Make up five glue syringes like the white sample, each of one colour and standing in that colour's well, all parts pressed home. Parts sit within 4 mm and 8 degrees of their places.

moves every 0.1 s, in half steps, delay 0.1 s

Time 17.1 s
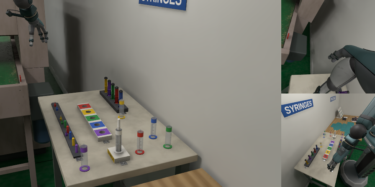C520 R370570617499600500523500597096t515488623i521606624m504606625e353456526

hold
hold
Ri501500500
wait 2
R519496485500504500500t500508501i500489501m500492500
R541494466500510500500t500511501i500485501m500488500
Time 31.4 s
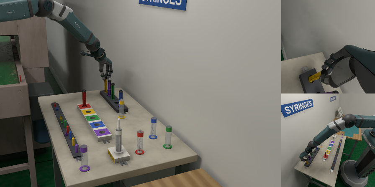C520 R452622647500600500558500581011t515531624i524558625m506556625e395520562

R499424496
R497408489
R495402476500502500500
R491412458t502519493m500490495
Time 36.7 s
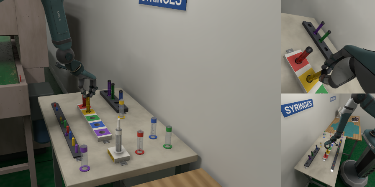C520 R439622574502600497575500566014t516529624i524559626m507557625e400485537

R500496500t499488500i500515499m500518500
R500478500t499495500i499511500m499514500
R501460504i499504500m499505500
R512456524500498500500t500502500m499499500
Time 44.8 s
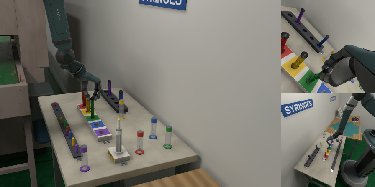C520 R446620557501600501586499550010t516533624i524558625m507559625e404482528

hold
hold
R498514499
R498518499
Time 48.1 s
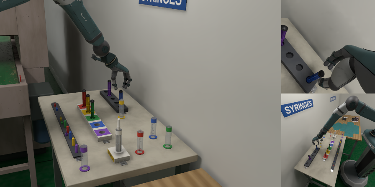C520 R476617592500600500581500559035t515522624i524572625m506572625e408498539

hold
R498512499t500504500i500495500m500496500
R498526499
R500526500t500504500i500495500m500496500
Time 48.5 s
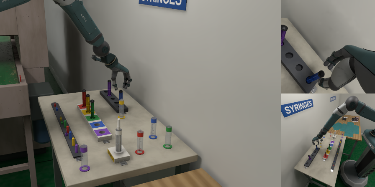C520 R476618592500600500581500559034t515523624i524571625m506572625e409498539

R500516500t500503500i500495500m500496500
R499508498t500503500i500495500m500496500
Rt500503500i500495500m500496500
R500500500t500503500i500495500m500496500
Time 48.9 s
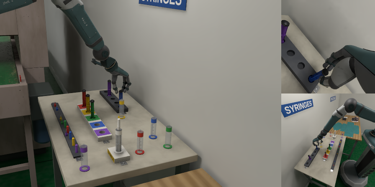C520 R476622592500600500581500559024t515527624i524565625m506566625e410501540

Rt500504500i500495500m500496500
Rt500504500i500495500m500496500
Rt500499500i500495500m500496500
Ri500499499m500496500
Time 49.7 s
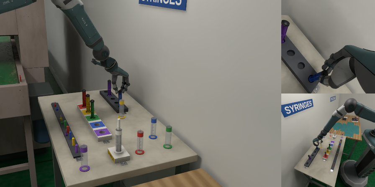C520 R476622592500600500581500559016t515527624i524558625m506558626e410501540

R491460481500502500500t502524492i498488496m499493495
R483464460500504500500t502520494i498490497
R473478434499508502500t501517495
R466490417499510502500
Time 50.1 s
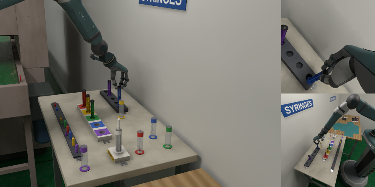C520 R474615588500600500582500557011t515532624i524556625m506558625e407494537

R462498410500510500500m500492497
R460500407500510500500t502520493i498489495m500491496
R460500407500512500500t502522492i498488495m500489495
R462500408499512502500t503525490i498487494m500488494
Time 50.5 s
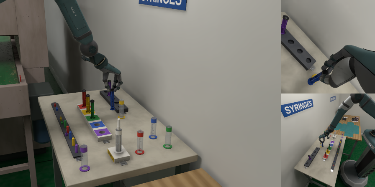C520 R466614570500600500586499551011t515531624i523556626m506558625e405485529

R463502406499514502500t503525491
R464502408499514502500i497488495
R468502418500512500500
R472504431498510499500
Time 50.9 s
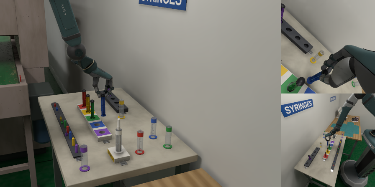C520 R458614551500600501591500542010t515531624i525555625m508558625e404479521

R481508451499508502500t502518494i497492497m498491496
R491508468499506502500
R496506484
Rm499492496
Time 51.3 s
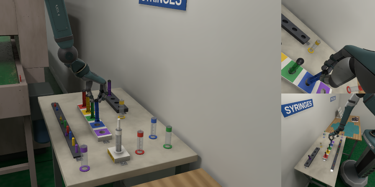C520 R453615540500600500593500536011t515531624i523556625m506558625e405478517

hold
hold
R502500499504506501500
R504502501507510504500
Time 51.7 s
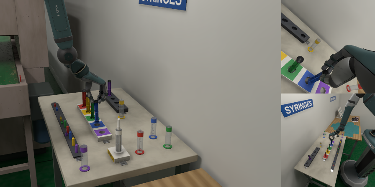C520 R453615540500600500593500536011t515531624i523556626m505558625e405478517

R504504501505508504500
R502506501
R502508501
R500512500
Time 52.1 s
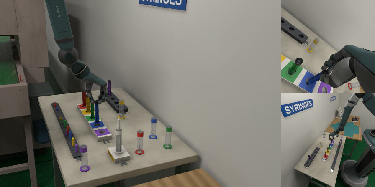C520 R454616540498600503595501531011t515531624i523556626m505558625e406479517

R500514500
R500514500
R500514500
R500514500
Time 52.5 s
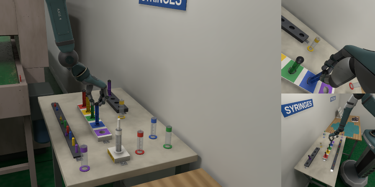C520 R454619540498600503595501531011t515531624i523556626m505558625e408481518

Ri498490496
R498508499500500500500t502521493i498488495m500490496
Rt503523492i498487495
Rt503524491i498487494m500489495
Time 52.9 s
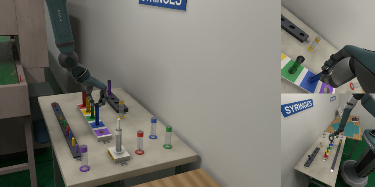C520 R454620540498600503595500531010t515532624i523556625m505558624e408482518

R499510498
R498514499
R500518500
R500520500
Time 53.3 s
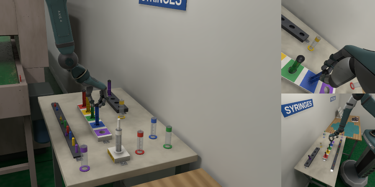C520 R454620540499600503595500531010t515532624i524555625m506558624e409482518

R498520499
R498516499
R500514500
hold
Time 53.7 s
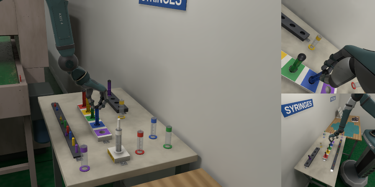C520 R454623540498600503595500531010t515532624i524555625m506558624e410484518

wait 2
R498504499t501512497i498494498m500494498
R498500499t499500500i500499500m500499500
Rt500498500i500502500m500502500
Rt500496500i500504500m500504500
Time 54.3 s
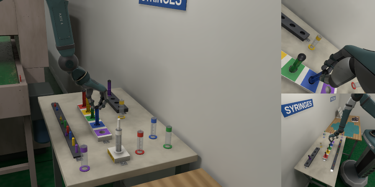C520 R454622540498600503595501531012t515531624i524556625m506558625e410484518

Rt500491500i501514500m500511500
R500498500t500489500i501517500m500514500
R500480500t500494500i499513500m500510500
R501462504t500499500i499505500m500504500
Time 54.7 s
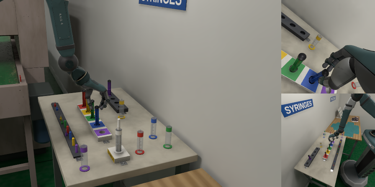C520 R454623540498600503595501531030t515523624i525567625m506568625e410484518

R502456523500494500500i499500500
R501462548500488500500
R503476576500484500500i500499500
R506490595500480500500
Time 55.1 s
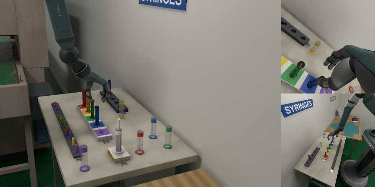C520 R454615545498600503594500535036t515522624i524572625m506572625e405478519

R505498606500478500500
R502500607500478500500
R502500609500478500500
R502500609501480498500
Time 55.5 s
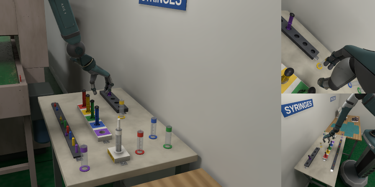C520 R455613565498600502587501549035t515522624i524572625m506572625e402480528

R502500609501480498500
R502500607501482498500
R502500607500482500500
R502500607500484500500
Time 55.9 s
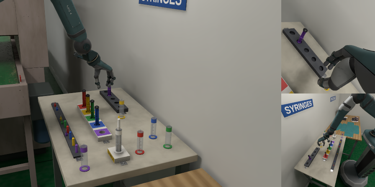C520 R456613587499600501579500561035t515522624i524572625m506572625e400486537

R502500607501484498500
R502502607501484498500
R503502605501486498500
R502504602501488498500
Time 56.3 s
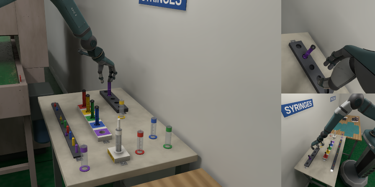C520 R457614610499600500572501570035t515522624i524572625m506572625e399494546

R500506592501488498500
R500510579501490498500
R501514554
R501518532502498501500
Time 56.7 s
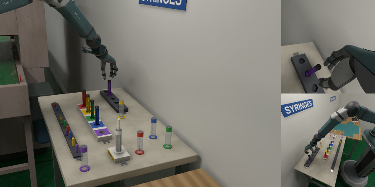C520 R458615629500600499565501576035t515522624i524572625m506572625e398505554

R500512513
hold
hold
hold
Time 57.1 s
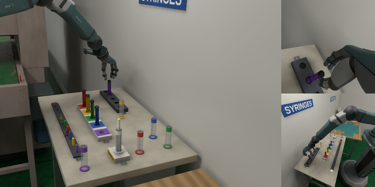C520 R458617633499600500565500576035t515522624i524572625m506572625e398509556

R500512500t500505500i500495500m500496500
R499526502500498500500
R499526502i500495500m500496500
R500518500t500504500i500495500m500496500
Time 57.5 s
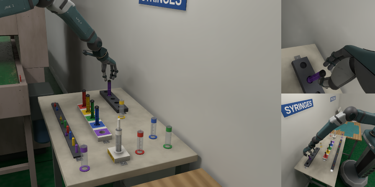C520 R458620633500600500564500576029t515525624i524569625m506569625e399511557

Rt500504500i500495500m500496500
R501502498500500500500t500504500i500495500m500496500
Rt500504500i500495500m500496500
Rt500504500i500495500m500496500
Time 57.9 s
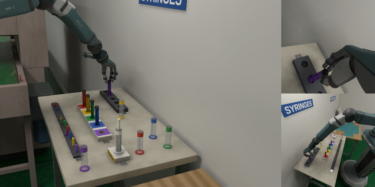C520 R458622633500600500564500577020t515529624i524563625m506565625e399513557

Rt500504500i500495500m500496500
Rt500499500m500496500
Rt500504499m500499500
Rt501515495i498494497m500495497
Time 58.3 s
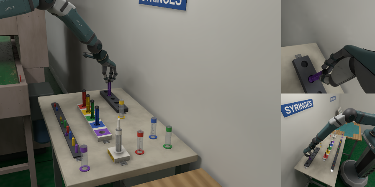C520 R458622633500600500564500577014t515531625i524559626m506561625e399513557

R500498500t502525491i498490496m500492496
R500478500t503526490i497488495m500490495
R499452496m499489495
R501424484500502500500
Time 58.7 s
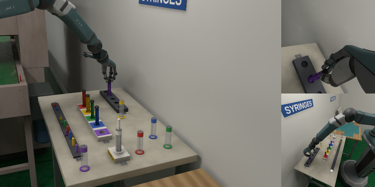C520 R458621633500600500564500577010t515534624i524558625m506561625e399512557

R502412465500504500500
R502416442500506500500i498487495
R501428423500508500500
R503444409500510500500
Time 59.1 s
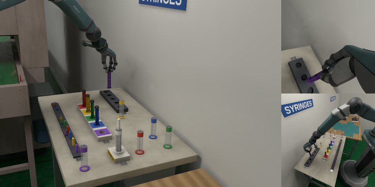C520 R458604626500600500566500575010t516534624i524558625m505560625e396496551

R504456401499512502500
R503468395499514502500
R504474393499514502500
R505480391498514501500
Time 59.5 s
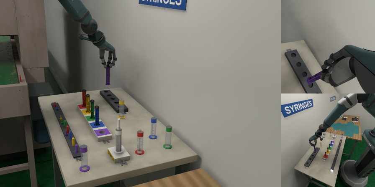C520 R458594606500600501573499569009t516535624i525557625m505561625e394481539

R507484390498516501500
R507488390500518500500
R505492389500518500500
R505494389498518501500
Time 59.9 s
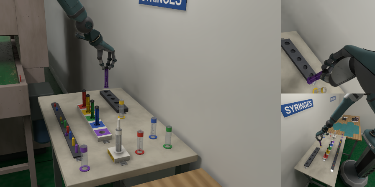C520 R459590584500600501580499560009t516535624i525557625m505561625e392472528

R505496389498518501500
R506498387498520499500
R506500387500522500500
R506500387500522500500
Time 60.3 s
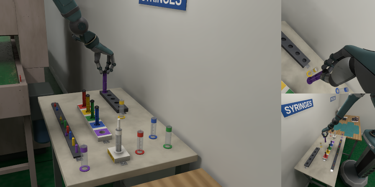C520 R459590561500600500588500548009t516535624i525557625m505561625e390466518

R506504387498522501500
R506516392498522501500
R505534395500522500500t501523491m500488495
R505560412500520500500
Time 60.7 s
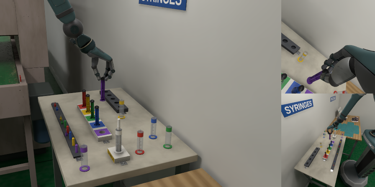C520 R460591539500600500594500533009t516535624i525557625m505561625e390464510

R504578430498516499500
R503584453498510499500
R502580471
R502562486
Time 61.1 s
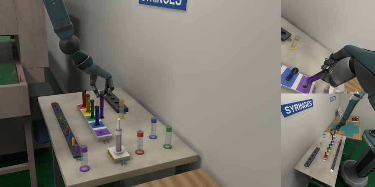C520 R461605524500600500597500522009t515535624i525557625m505561625e401471507

R502542494
R501520498
hold
hold
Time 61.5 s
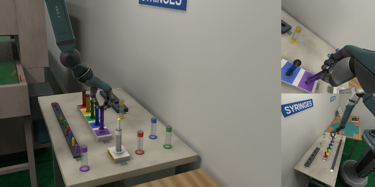C520 R461615523500600500598500522009t515535624i525557625m505561625e408478507

R500500500
hold
R498504501501500496500
R497506503500498494500
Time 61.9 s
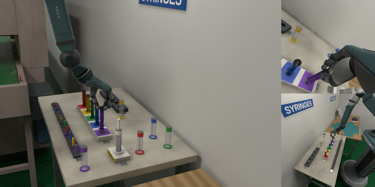C520 R461615523501600500598499522009t515535624i525557625m505561625e409478507

R498510501
R500512500
R500512500
R500512500
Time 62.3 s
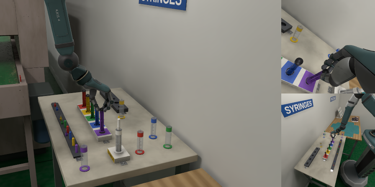C520 R461618523503600500597497523009t515535624i525557625m505561625e410480508

R499514502
R500514500
R500510500
R498508499500500500500t502522491m501487493
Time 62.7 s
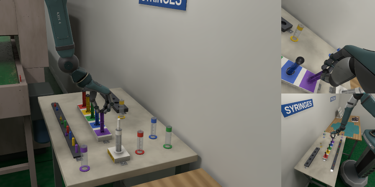C520 R461620523503600500597497523009t515535624i525557625m505561625e412482508

hold
hold
R498510499
R498514499
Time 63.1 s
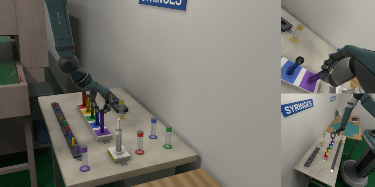C520 R461620523504600500597496523009t516535624i525557625m507561624e412482508

R498514499i496488495m499488494
R500514500
hold
hold
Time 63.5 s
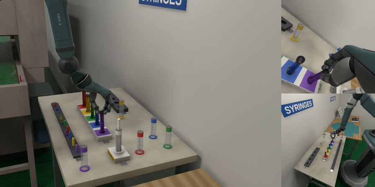C520 R461621523504600500597496523010t515534624i524557625m507561624e412483508

R498508499
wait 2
R500510500
R500512500
R500514500
R498514499
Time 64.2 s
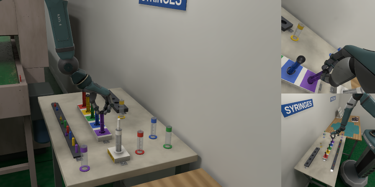C520 R461621523504600500597496523010t515534624i524557625m507561624e413484509

R498514499
R498514499
Rt504523491m499488495
hold
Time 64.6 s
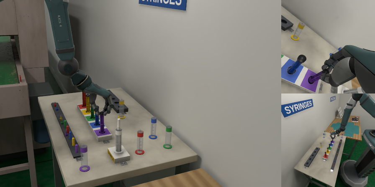C520 R461622523504600500597496523010t515534624i524557625m507561624e413485509

R500510500
hold
Rt503517494i498491497m499491496
R499504498t501506498i499497499m500497499
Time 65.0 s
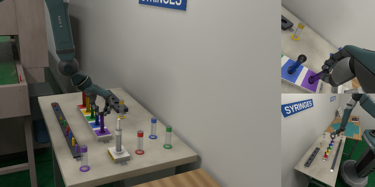C520 R461622523504600500597496523010t515534624i524557625m506561624e414485509

R499500498t500499500i500501500m500501500
Rt500497500i500503500m501503500
R500500500t500495500i500505500m500505500
Rt500486500i501516499m500514500
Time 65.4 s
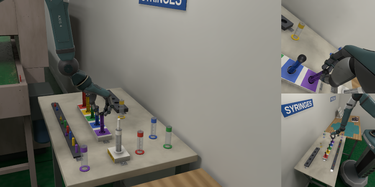C520 R461622523503600500597497523014t515533624i524559625m506563624e413485509

R500496500i500517499m500514500
R500482500t500491501i500511500m500507501
R503468497i499503501m500500501
R521472483500504500500
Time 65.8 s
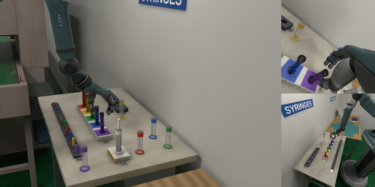C520 R461621523503600500597497523041t515520624i524575625m506576625e412483509

R543486467499510502500
R566494451499514502500i500499500
R578498439499516502500
R583498435499518502500
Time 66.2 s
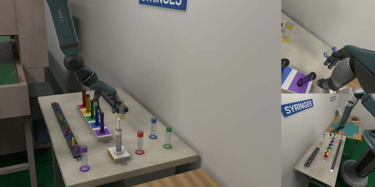C520 R469617517502600500599498517040t515519625i524574626m506574625e412482504

R583500435501518502500
R583500435500516500500
R582504434500514500500
R574506440500512500500
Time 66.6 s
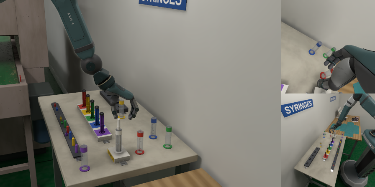C520 R486617504501600500600499505040t515519625i524574626m506574625e416487497

R563508449500510500500
R541512466500506500500
R523516479
R509512490
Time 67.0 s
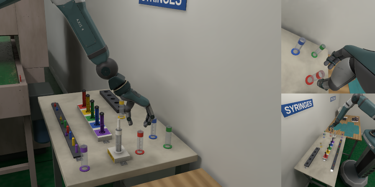C520 R499619494500600500600500497040t515519625i524574626m506574625e421493492

hold
hold
hold
R500522500t500506500i500494500m500495500
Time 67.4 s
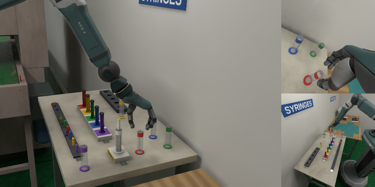C520 R500620493500600500600500497040t515519625i524574626m506574625e422495491

R500540500
R499540502t500506500m500495500
R499526502t500506500i500494500m500495500
R500512500t500505500i500494500m500495500
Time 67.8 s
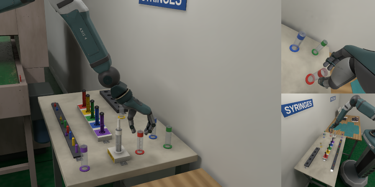C520 R501626493500600500600500497029t515525625i524569626m506569626e424500491

Rt500505500i500494500m500495500
Rt500505500i500494500m500494500
R500500500t500503500i500496500m500494500
Rt500500499i500499500m500497500
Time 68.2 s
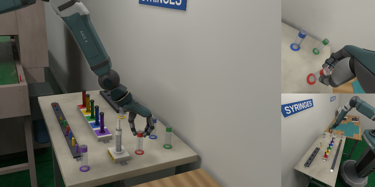C520 R501628493500600500600500497019t515529625i524563626m506563626e424501491

Rt501513496i499494498m500495498
Rt503526491i498489496m500491495
Rt503527491i498488496m500490495
R500496500t503523492i498489496m499491495
